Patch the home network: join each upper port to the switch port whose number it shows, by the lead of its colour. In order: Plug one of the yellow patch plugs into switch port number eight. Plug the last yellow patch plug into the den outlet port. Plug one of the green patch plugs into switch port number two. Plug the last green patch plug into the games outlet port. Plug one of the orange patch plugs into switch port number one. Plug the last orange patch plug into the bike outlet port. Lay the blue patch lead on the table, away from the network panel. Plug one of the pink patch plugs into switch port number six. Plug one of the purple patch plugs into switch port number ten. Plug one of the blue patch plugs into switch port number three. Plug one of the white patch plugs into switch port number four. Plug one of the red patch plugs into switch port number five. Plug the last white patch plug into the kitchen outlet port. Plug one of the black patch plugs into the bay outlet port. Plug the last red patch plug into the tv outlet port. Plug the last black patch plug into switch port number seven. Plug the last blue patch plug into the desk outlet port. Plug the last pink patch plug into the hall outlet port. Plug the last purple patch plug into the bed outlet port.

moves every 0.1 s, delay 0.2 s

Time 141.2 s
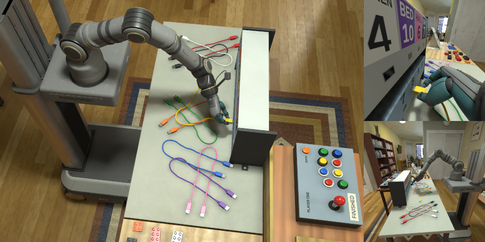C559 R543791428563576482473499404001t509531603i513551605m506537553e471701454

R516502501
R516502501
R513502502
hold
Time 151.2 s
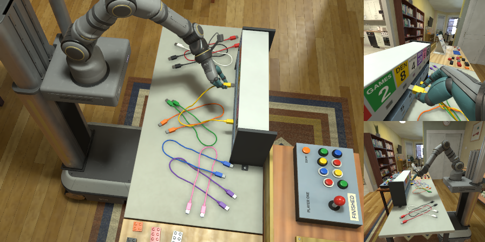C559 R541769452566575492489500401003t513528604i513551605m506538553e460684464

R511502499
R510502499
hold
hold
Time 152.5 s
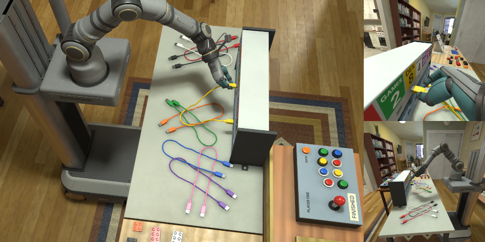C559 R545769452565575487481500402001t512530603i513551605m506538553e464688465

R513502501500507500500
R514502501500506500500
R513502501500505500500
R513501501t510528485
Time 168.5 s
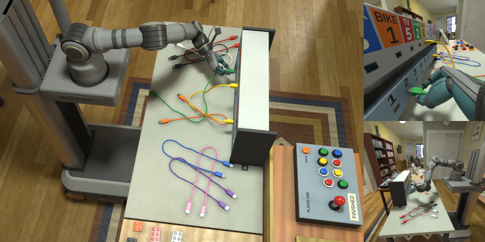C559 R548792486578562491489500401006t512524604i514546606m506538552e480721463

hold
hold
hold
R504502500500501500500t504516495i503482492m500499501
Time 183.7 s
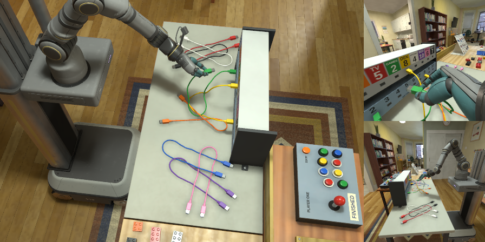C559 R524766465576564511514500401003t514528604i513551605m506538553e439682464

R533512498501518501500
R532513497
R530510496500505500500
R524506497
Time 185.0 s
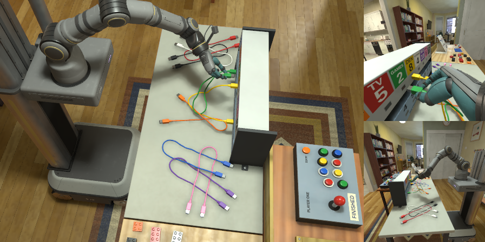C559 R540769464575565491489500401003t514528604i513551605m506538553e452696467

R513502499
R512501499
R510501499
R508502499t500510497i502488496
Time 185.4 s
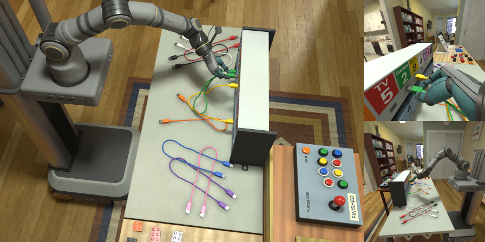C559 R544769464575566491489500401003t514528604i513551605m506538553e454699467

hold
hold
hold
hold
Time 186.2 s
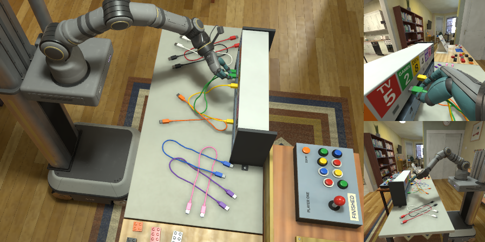C559 R545769463575566490487500401002t513530604i520551606m506538553e455700467

R512501503500508500500t507530485m500500499
R511502503500507500500t509530484i506468482
R512502503500507499500t510530484
R514502502500507499500
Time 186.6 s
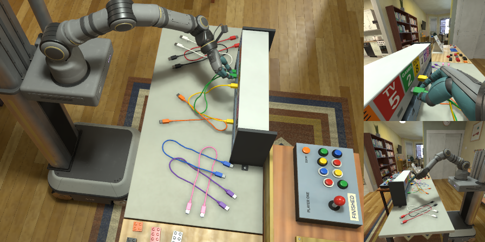C559 R547769464573566483478500403001t509530603i514551605m506538553e457704470

R515503502500506500500
R515503501500505500500
R515503501t508529485i507467481
R515502501
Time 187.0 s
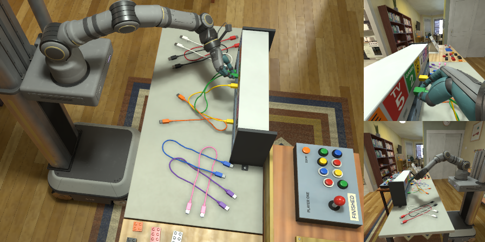C559 R548769464572566478471500404000t508532603i513552606m506538553e459709472

R516502502
R514503501
hold
hold
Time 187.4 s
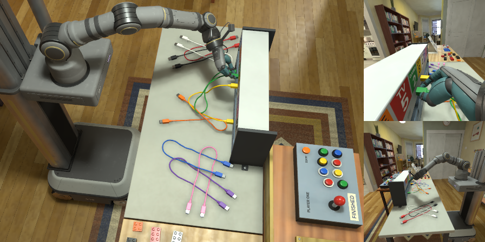C559 R550769464571566476469500405000t505534602i513553606m506538553e460712473

R506503501t508520491i505472487
R501503502t503507498i502490497
R499503502t500499500i500501500
Ri499501500
Rt499498500i499501500
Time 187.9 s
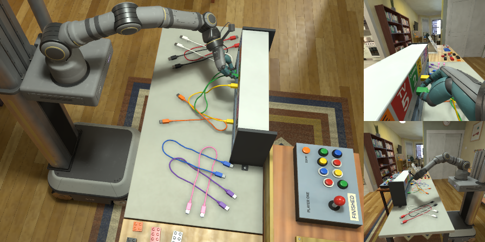C559 R549769464572566477469500405000t505534602i513555606m506538553e460710473

R501501501t500497500i500501500
R499498502t501492501i500503499m500500501
R497495502t504489502i500505499m500500503
R492488504t505490502i500505498m500500505
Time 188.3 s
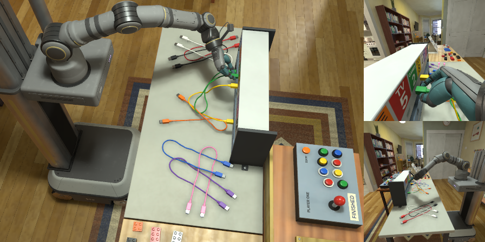C559 R549769465572565477470500405004t505531602i512558606m506538553e459709472

R486482505t505493501i500502499m500500505
R476475506t504496501i500499500m500500505
R467471506m500499504
R459470506i500498501m500499504
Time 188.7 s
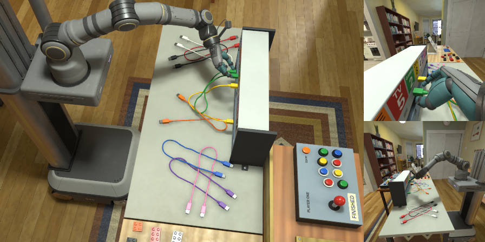C559 R545764466572565477470500405017t510521604i512562605m506538558e456702472

R457473505t501500500m500500502
R464479504t501500500i500499500m500500501
R473485502
R485492501
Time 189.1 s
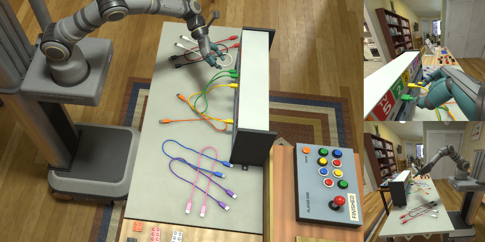C559 R532755468572565477470500405017t512519604i512560606m506537562e447689470

hold
hold
hold
hold
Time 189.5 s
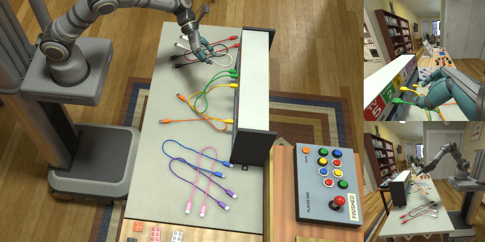C559 R526751469572565477470500405017t513519604i513560605m506537562e444686470

B505500500
B517500500
B532500500
B541501500
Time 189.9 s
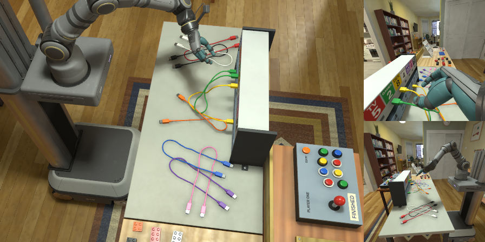C559 R530751468572565477470500405017t513519604i513560605m506537562e447686469

B541501501
B530500501
hold
hold
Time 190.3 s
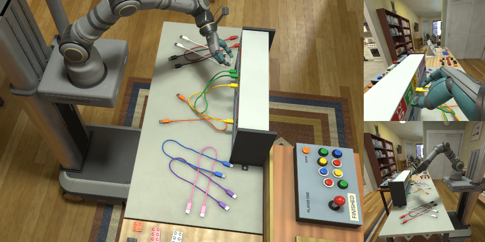C559 R546752467572566477470500405017t513519604i513560605m506537562e463686468

hold
hold
hold
hold
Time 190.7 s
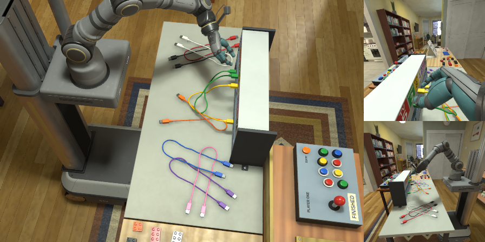C559 R545751467572565477470500405017t513519604i513560605m506537562e463686468

hold
R497497500
R492492500
R482482501
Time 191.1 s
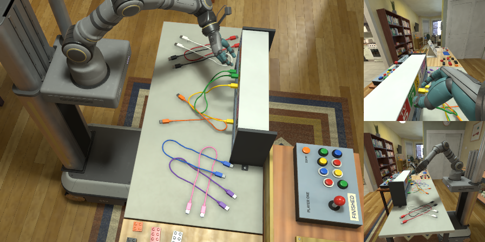C559 R545751467572565477470500405017t513519604i513560605m506537562e463686468

R473472502
R466465504
R464463504
R469469503
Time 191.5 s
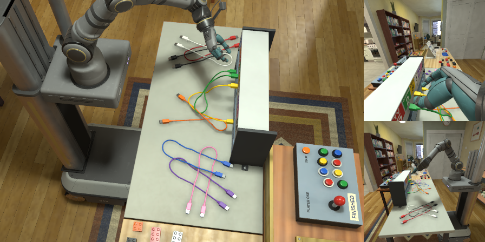C559 R537743468572565477470500405017t513519604i513560605m506537562e454679467

R478478502
R488488501
hold
hold
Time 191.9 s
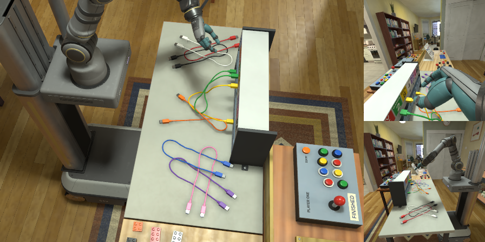C559 R528735469572565477470500405017t513519604i513560605m506537562e444673468

hold
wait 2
R504504500500499501500
R506507500501496502500
R509512500501493504500e491496496
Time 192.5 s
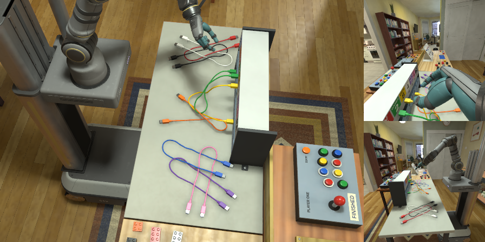C559 R528734469572565477470500405017t513519604i513560605m506537562e444673468

R511517500502489506500e492497492
R513522502503485508500e494497489
R515526503503481510500e494497487
R517528505504477511500e493498484
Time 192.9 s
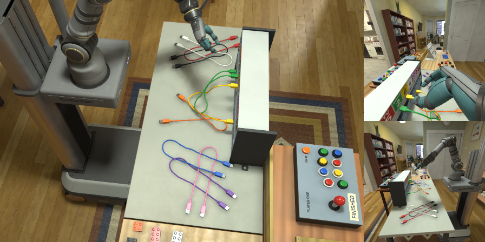C559 R530739469570570485480500402017t513519604i513560605m506537562e445674465

R517529508505474511500e492498481
R516528511507470510500e490498477
R514525514508467509500e488498474
R512519517508463506500e484498471
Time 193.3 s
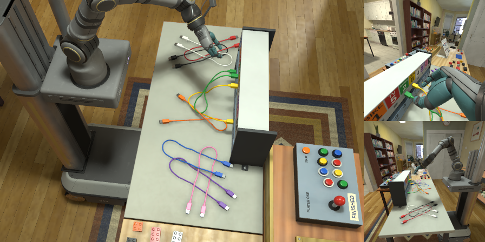C559 R535748472562578507506504400017t513519604i513560605m506537562e447675458

R510511520508461503500e480498469
R507501523508459499500e475498467
R503489524508457494500e470499466
R500476523507456489500e464499465
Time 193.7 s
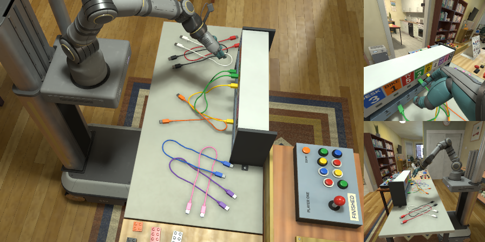C559 R537752479549579537545513412017t513519604i513560605m506537562e446677447

R496461521505454483500e457500465
R495444519502451474500e453502466
R495432515499449466500
R495431507497448462500e463508471
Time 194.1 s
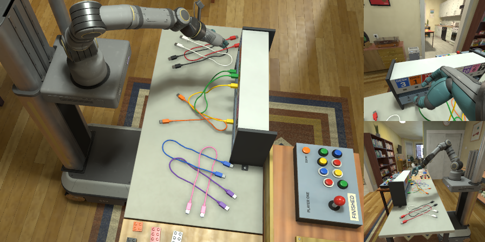C559 R536742487535570562583507445017t513519604i513560605m506537562e437679435

R494445497494450465500e475512472
R490469486491452473500e487517471
R487496476488456482500e495519474
R482519468484460492500e500518479
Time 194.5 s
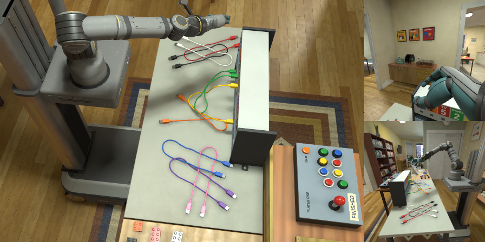C559 R533722489522563574595469497017t513519604i513560605m506537562e431682428

R479535461481464499500e502516484
R477545455480469505500e502513487
R476549451479473509500e501511490
R476548451480478512500e501508492
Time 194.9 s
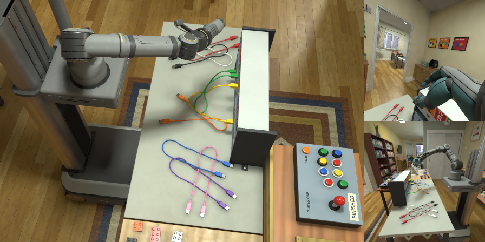C559 R525730478497576565585467542017t513519604i513560605m506537562e434689422

R477544453481482513500e499506495
R480537458484486513500e498503496
R484529466487489511500e496501498
R489520475491492508500e494498499
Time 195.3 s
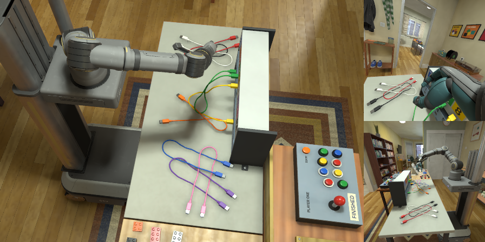C559 R516745462474585546576489564017t513519604i513560605m506537562e437693419

R494512484494495505500e492496500
hold
hold
hold
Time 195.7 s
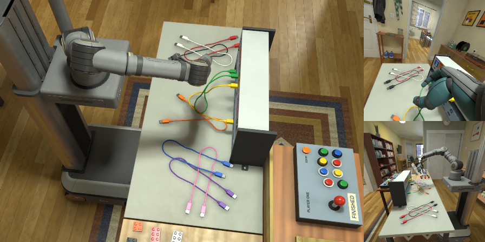C559 R512749456465586537572500570017t513519604i513560605m506537562e439694418

hold
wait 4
R503508500
R503518500
R503536500
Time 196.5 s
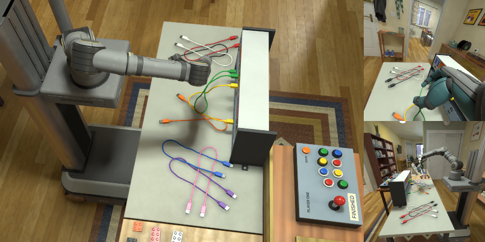C559 R512750456465586536572500570017t513519604i513560605m506537562e439694418

R502551499
R502563499
R502568499
R502571500
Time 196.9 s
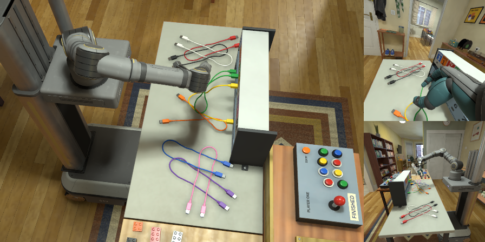C559 R512766456464586536571500570017t513519604i513560605m506537562e442700416

R502569499
R502562499
R502551499
R502537500
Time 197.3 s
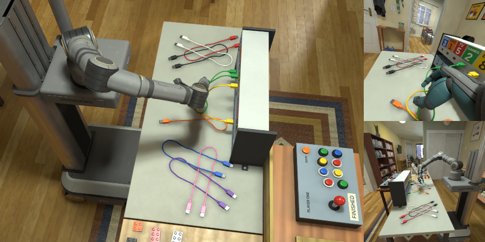C559 R512787456464586536571500570017t513519604i513560605m506537562e447710413

R502524500
R502513500
hold
hold
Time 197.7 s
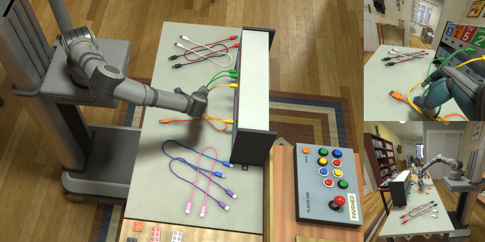C559 R512794456464586536571500570017t513519604i513560605m506537562e449716412

hold
R502502499
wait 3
R497508504t500502500i500497500
R492515509t500504499i500495499
R484525517500501499500t501511497i502488497m500500499
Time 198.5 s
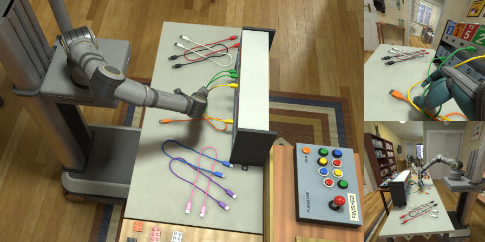C559 R512795456465586536571500570017t513519604i513560605m506537562e449716412

R479531522t500502500i500497500m500500501
R478534523t501507499i501493499m500500499
R481533519t500496502i499505502m500500501
R487527513499500500500
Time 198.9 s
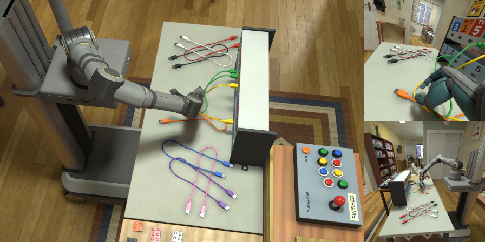C559 R507802461466587536572499569007t513525603i513552604m506537562e447718411

R492521508
R497513504
hold
hold
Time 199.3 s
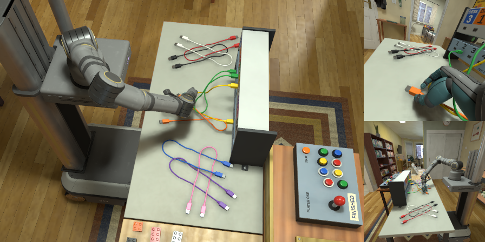C559 R502810465466587536572500569011t513523605i513556606m506537562e448721410

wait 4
R501502499
hold
hold
Rt500507500i501493500
hold
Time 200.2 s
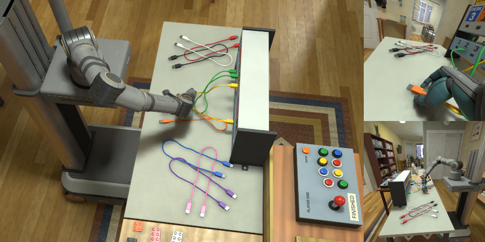C559 R502811466466587536572500569011t513522605i513556606m506537562e448721410

Ri501493500
Rt500502499i500495499
Rt500505498i500493498m500500499
Rt500510497i501489496m500500497
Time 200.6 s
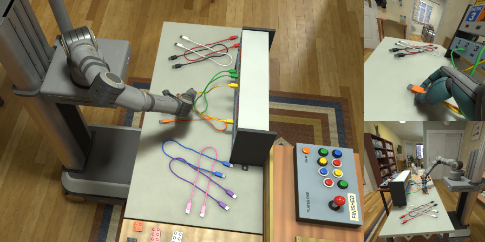C559 R502811466466587536572500569005t513527605i513551606m506537562e448721410

Rt501513496i502488496
Rm500500497
R502498500t501513496m500500497
R502491500i502488496
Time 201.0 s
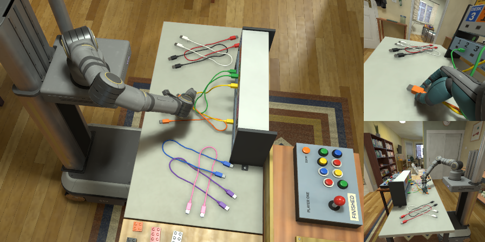C559 R502811466466587536572500569004t513527605i513550606m506537559e448721410

R502484500m500500497
R501480500
R501483499
R501490499m500500498
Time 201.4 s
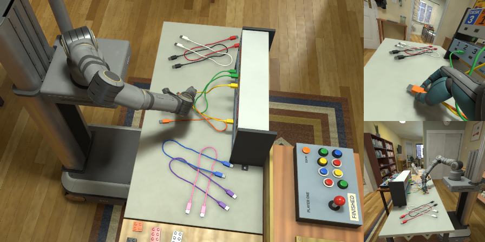C559 R502806466466587536572500569004t513527605i513550606m506537556e447718410

hold
hold
Rm500500498
R502501500
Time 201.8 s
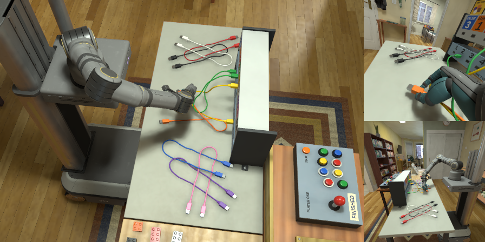C559 R502803466466587536572500569004t513527605i513550606m506537554e446716410

R502501500500501500500
R502500502500504500500
R501499505501508500500
R500498511501516501500
R500496516501523501500
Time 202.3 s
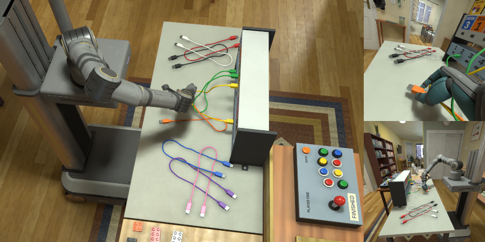C559 R502803467467587537574500567004t513527605i513550606m506537553e445715410

R499495520501528501500
R499494523502531501500
R499494524502533501500
R501493524502534501500
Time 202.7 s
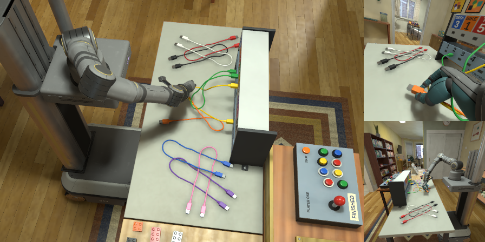C559 R502801473478586546590500544004t513527604i513550606m506537553e441711410

R504493522502534500500
R508493521502534500500
R512493519502534500500
R515493519502534500500
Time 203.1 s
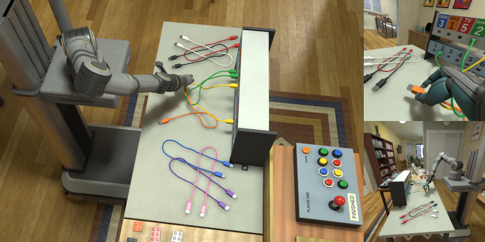C559 R503798480496585553600500508004t512527604i513550606m506537553e440709410

R516494518502534500500
R516494518501534500500
R516494518501534499500
R516493518501533499500
